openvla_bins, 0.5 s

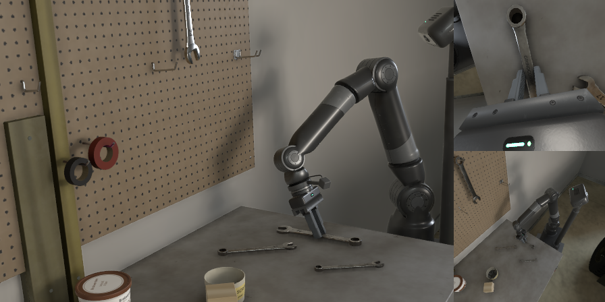R 260 229 1548, 38 92 1, -53 23 -82, 22. Camera 619, -5 -97 -24

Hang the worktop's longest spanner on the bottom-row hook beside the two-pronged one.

128 121 126 128 128 128 0
